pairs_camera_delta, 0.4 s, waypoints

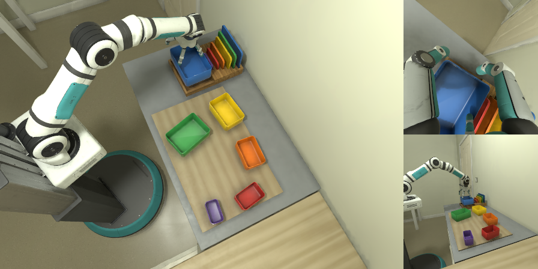R -90 -445 1168, -25 -12 96, 96 -12 23, 155, tips 0 -74 147, 30 -9 147, 44 61 147, -66 85 137, -101 -29 138. Base. Camera 1104, 2 -35 -94

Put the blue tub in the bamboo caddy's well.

position x=+4 y=+5 z=+18 rotation rx=-0.1 ry=+0.1 rz=+0.0 grip=+3 thumb thumb_x=+0 thumb_y=+0 thumb_z=+0 index index_x=+0 index_y=+0 index_z=+0 middle middle_x=+0 middle_y=-1 middle_z=+0 ring ring_x=+2 ring_y=+14 ring_z=-9 little little_x=-7 little_y=-13 little_z=-8 | base forward=+0 left=+0 turn_left=+0.0
